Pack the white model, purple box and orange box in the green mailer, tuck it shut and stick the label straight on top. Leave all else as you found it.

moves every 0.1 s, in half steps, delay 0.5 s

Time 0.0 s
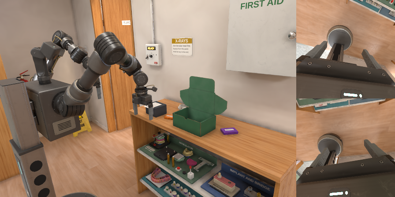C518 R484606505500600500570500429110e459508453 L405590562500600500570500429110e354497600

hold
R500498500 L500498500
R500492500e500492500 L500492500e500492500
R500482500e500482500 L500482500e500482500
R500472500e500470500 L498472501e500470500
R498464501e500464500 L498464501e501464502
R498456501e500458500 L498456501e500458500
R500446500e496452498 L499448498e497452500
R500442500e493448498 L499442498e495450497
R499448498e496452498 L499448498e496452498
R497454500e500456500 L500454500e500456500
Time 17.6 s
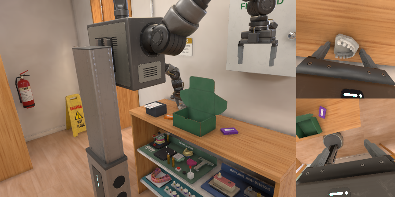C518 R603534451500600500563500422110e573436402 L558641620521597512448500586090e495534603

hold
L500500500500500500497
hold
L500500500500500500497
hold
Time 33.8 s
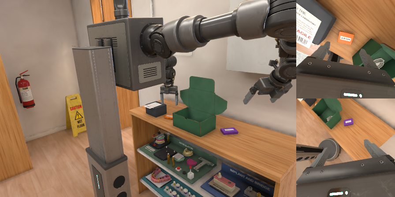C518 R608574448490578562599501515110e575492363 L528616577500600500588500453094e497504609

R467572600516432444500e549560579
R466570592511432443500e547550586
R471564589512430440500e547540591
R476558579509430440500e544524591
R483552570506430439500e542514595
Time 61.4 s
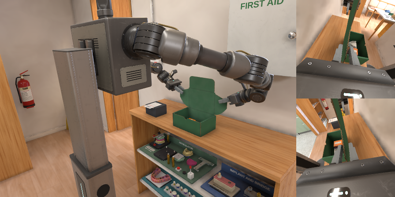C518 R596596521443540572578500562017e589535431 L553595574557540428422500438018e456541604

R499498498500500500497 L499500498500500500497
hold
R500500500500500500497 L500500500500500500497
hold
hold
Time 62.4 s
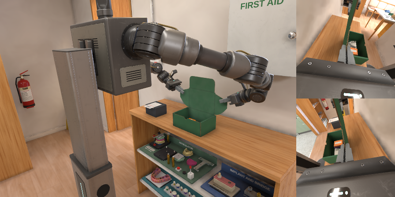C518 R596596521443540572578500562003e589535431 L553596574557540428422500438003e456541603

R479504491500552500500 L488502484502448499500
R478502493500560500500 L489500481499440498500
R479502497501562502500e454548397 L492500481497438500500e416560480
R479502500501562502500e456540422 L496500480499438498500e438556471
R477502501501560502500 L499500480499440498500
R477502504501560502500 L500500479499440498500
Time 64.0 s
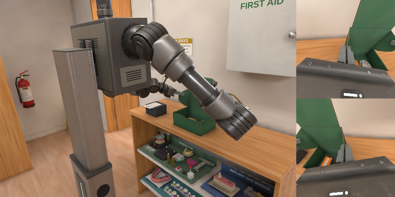C518 R585595520547539579586499449003e564568398 L550595564588539529531501405003e430581578

R466528476534506460500e450516472 L471524475532496457500e454516468
R471534475534500457500 L473530475534500457500e457516463
R475536477534500457500 L475532477533500459500e477510454
R479532481530500464500 L479530481528500465500e495506451
R481526487522500473500 L484522487522500473500e502502451
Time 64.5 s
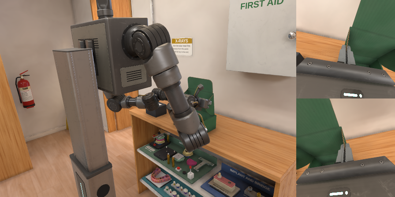C518 R580597521576526559561500421003e534592419 L549598559575526561563500423003e444593541

R488516492513500484500 L491514492513500484500
hold
hold
hold
R497502500500500500524
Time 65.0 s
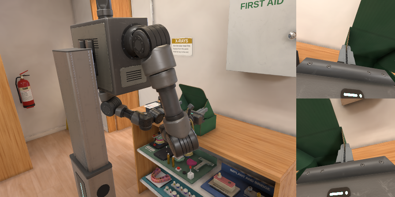C518 R574605516578484560561501421003e523595416 L543605553576484563564499423003e437596531

hold
hold
hold
R499500498
R485504489
R467506473497500500500
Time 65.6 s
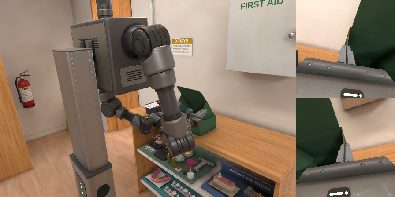C518 R573606515577478559561501421004e521596418 L542606553575478562564499423002e437596527

R449502456493494501500
R447488445489486502500
R473460450480472501500
R500432463473460502500
R519414476467454502500e648406386
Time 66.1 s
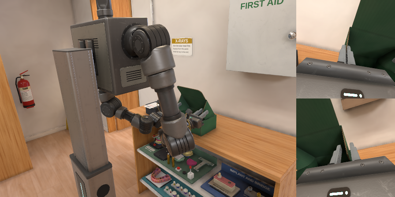C518 R572606514577478559561501421027e520596418 L542606553575479562564499423002e437596527

R520412486464452504540e652386404
R514414501463452503540e646374430
R510416518464452502540e637366456
R506416537466452503540
R504418554464452504540
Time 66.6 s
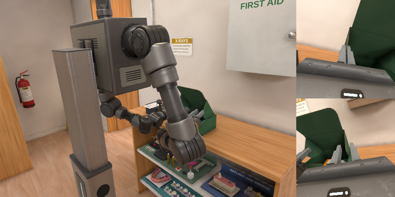C518 R563600504567488573573493432027e529589396 L542606553575478562564499423002e437596527

R502424567463452503535
R504430575463452503500
R501444581463454503500
R497462582463454503500
R488484587461454504500
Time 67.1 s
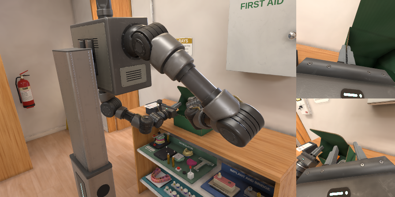C518 R566580505533514593593481470055e562560381 L542606553575479562564499423002e437596527

R482504589461454504500
R475530590461452504500
R468550588463452503500e510460668
R463556577466458503500
R460554558470464502500
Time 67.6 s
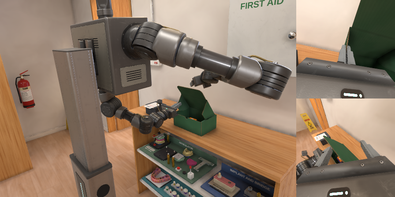C518 R565565523496542591597481514090e586534399 L542606553575479562564499423002e437596527

R456550522480478501500
R456546488492490499500
R460550469
R464558468
R475568477
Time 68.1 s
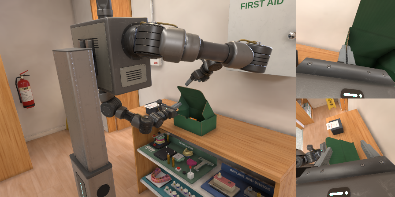C518 R559572544463566565584494554090e592523437 L543606553575479562563499423002e437596527

R485574489500500500497
R496570498498500501500
R502556506
R505534506500500500497
R503516503
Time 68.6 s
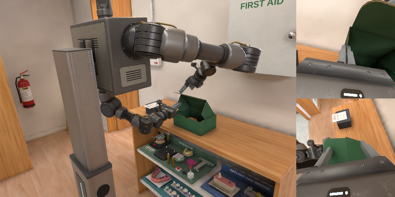C518 R550584544456571556578500562090e589528444 L542606552575478562563499423003e437596527

R500510497499500498497
hold
R497506497
R497506497498502501500
hold
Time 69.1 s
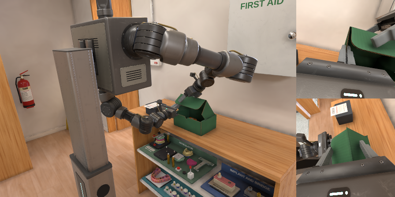C518 R548598543455570555578501563084e586536445 L542607553575479562564499423003e437596527

hold
R497506497497500500497 L500496500502502499524
hold
L501496502
hold
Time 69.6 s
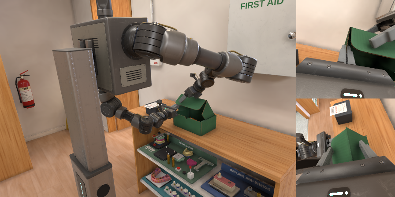C518 R549598544456570555578500562082e586536445 L542607553575479563564499423003e437596527

hold
R500502500500500500500
L492502494
L475508480
L455512473500502503500
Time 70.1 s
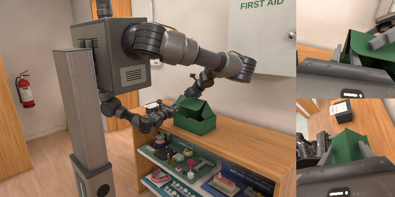C518 R548599543456571555578501562079e586536445 L542606553576478562563499422027e437596527

L435514479501510510500
L430512502502520517500
L446504541502532527500
L479496568502540536500
L519492574504546541500
L553492562504546541500e497434677
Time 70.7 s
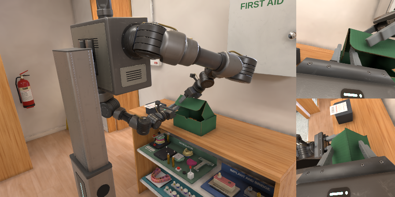C518 R548599543455571555578501563079e586536445 L538607549576479561563500422027e433597526

L580492553504546541500
L596494547504546541500
L599494547502546543500
L598494550504546544500
L597494551504546544500
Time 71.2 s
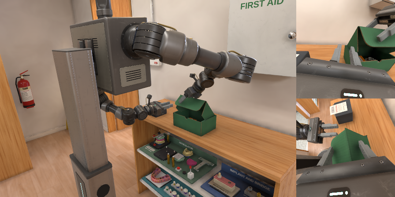C518 R548599543456571555578501562079e586536445 L529608558592498539539513409027e412592556

L594496548502546543500
L591496548501546544500
L581504539502546546500
L561522522502544546500
L536548498504544544500
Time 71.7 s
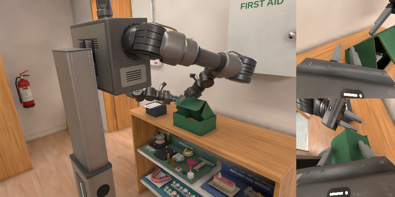C518 R548599543455571555578501562079e586536445 L551606570595531503496522403027e426572590

L509570477502542543500
L490578464503538537500e634456411
L484568463502528527500e597476417
L487548469503518516500
L487534469502508509500
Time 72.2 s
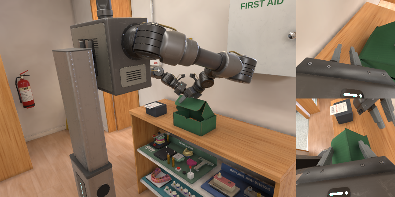C518 R548599543455571555578501562079e586536445 L571608580574561471453516413027e459548598

R500502500503500497497 L488524471
R500508500509500489500e502502487
R499516498516500479497 L498504494
R497522497525500468497
R495528497530500464497
